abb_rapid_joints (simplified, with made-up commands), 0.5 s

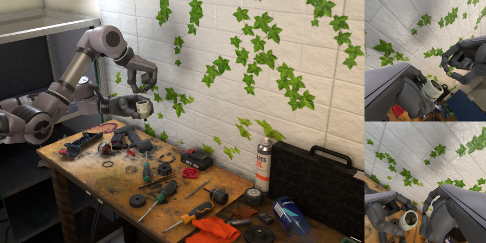R joints 62 -11 68 -20 -92 4, 712 -207 1016, 3 -12 -99, 99 -10 4, 1, tips 15 34 108, 22 56 110, 5 44 63, -12 43 56, -28 40 51. L joints 56 -22 41 64 -44 7, 710 -193 946, -11 -98 -14, -99 12 -8, 32, tips 16 -21 124, 23 -72 125, 5 -65 126, -12 -43 56, -28 -40 51. Torso joints 328. Base. Camera -29 -1119 1462, 64 64 -43, 70 -71 -3
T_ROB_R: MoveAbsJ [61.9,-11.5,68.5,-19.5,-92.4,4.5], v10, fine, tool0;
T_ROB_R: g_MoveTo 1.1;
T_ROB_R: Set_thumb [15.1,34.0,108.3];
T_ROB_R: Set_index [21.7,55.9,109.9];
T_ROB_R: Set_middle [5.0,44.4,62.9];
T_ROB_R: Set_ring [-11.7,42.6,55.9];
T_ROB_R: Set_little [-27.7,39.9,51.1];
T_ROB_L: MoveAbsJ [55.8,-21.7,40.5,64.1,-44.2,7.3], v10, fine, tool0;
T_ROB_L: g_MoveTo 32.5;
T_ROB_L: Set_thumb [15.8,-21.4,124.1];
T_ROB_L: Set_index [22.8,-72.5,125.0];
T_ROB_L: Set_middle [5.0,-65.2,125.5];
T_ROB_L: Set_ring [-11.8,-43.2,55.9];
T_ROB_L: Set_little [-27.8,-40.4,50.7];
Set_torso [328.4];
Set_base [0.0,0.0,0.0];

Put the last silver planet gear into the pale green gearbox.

T_ROB_R: MoveAbsJ [64.9,-17.8,53.7,-46.8,-94.5,45.9], v300, fine, tool0;
T_ROB_R: g_MoveTo 0.0;
T_ROB_R: Set_thumb [16.2,40.9,105.1];
T_ROB_R: Set_index [20.6,49.5,106.2];
T_ROB_R: Set_ring [-11.6,42.6,55.8];
T_ROB_R: Set_little [-27.5,39.9,51.1];
T_ROB_L: MoveAbsJ [56.0,-21.7,40.2,64.3,-44.1,7.2], v10, fine, tool0;
T_ROB_L: g_MoveTo 17.8;
T_ROB_L: Set_thumb [21.4,-63.5,106.0];
T_ROB_L: Set_index [21.8,-51.3,119.0];
T_ROB_L: Set_middle [5.0,-45.5,116.6];
T_ROB_L: Set_ring [-11.7,-43.3,55.9];
T_ROB_L: Set_little [-27.6,-40.5,50.6];
Set_base [0.0,-0.1,0.0];
